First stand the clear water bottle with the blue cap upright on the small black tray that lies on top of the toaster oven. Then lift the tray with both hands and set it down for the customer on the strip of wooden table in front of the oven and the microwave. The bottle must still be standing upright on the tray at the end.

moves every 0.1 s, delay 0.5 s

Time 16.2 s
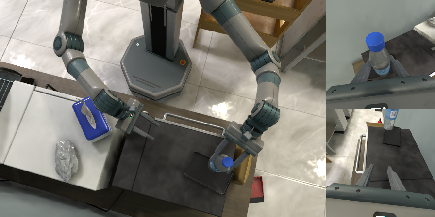C576 R491776291564571471458500409050e400750378 L551753254456568441420500560063e605754361

L499512502
L500506503
hold
hold
hold
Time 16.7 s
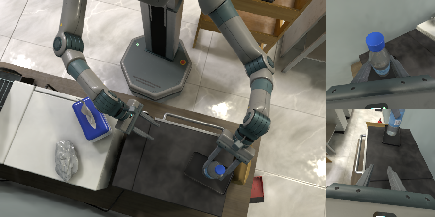C576 R491776290564571471458500409050e400750378 L546760249456568442420500560063e600757358

hold
hold
L499500502500500500522
hold
hold
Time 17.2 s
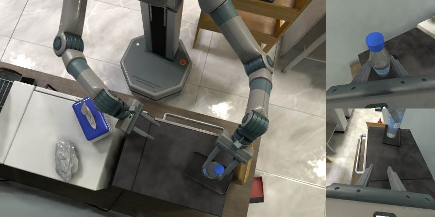C576 R491776291564571471458500409050e400750378 L546763249456568441420500560063e600758359

hold
L501499504
L504498508
L509496515
L516494523e515501516
L523496527500501499500
L529502527500502498500
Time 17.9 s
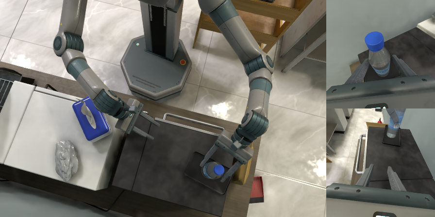C576 R491776291564571471458500409050e400750378 L546763249456568441420500560085e600758359

L537510518501501497500
L545517504501499497500
L548521486502496498500
L545524470502493499500e493499490
L531524459502490499500e481502479
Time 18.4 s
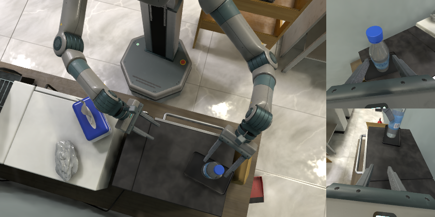C576 R491776291564571471458500409050e400750378 L551762254456568441420500560085e605758364

L512524453501488500500e470506470
L494521455500488500500
L481519463500490500500
L478518472
L481518479500496500500
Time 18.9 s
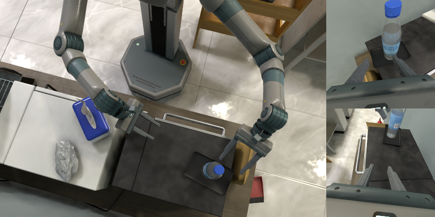C576 R491776291564571471458500409050e400750378 L568769254459570442419501558085e610757370

L488518485
L493516491
L497514496499500500460
L498511499499500500460
L499508501499500500460
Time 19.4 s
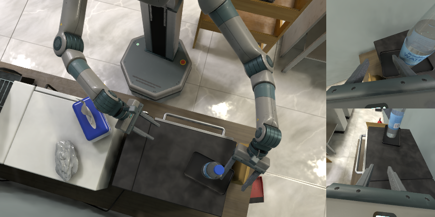C576 R491776291564571471458500409050e400750378 L569778238467571438412500547085e599760359

L499505502500500500480
hold
hold
hold
hold
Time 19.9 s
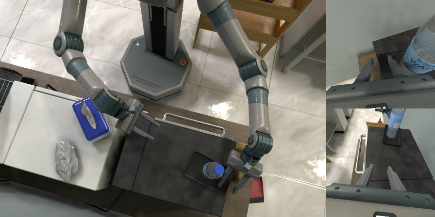C576 R491776291564571471458500409050e400750378 L565786232468571437411500545045e594762357

hold
hold
L499498502
hold
L499498502500500500476
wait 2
L499498502
hold
L496498503
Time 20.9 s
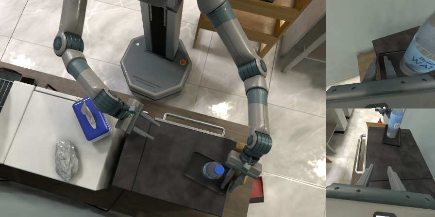C576 R491776291564571471458500409050e400750378 L565787232468571437411500545024e594763357

L491498505
L483498510500499500500
L474498514e494512503
L464498518500499500500
L457498521500499500500
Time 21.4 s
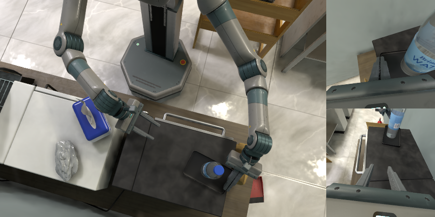C576 R491776291564571471458500409050e400750378 L565787232468571437411500545002e594763357

L453498524500498500500
L450498525
L449498526500498501500
L450498525e482517501
L455498523
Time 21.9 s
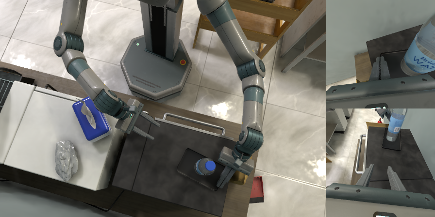C576 R491776291564571471458500409050e400750378 L556787236469571437410500544003e594766358

L461498519500499501500
L471498515
L479498511
hold
hold
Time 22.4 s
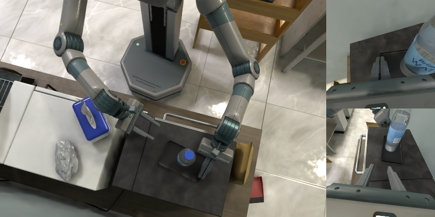C576 R491776291564571471458500409050e400750378 L537787246471571436409500542003e590772360

hold
hold
hold
R503502500500500499474
R508506497
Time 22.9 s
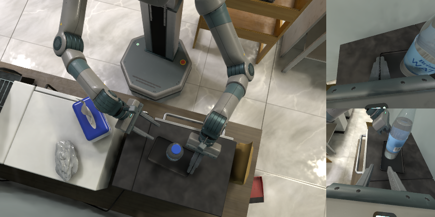C576 R491776291564571471458500409050e400750378 L527787250471571436409500541002e585775360

R517514493
R524519490 L499498502
R524522490
R518520492
R511516496
R505512499
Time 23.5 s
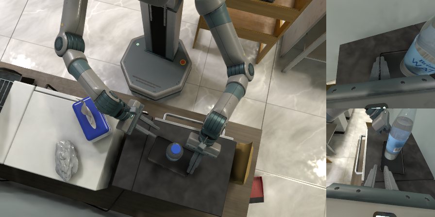C576 R492777290564571471458500409024e401750378 L527787250471571436409500541002e585775360

R502508500
R500503501
hold
hold
R499499502500500500476
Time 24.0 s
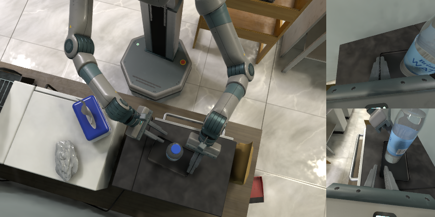C576 R500786286565571471459501409024e411751377 L527787250471571436409500541002e585775360

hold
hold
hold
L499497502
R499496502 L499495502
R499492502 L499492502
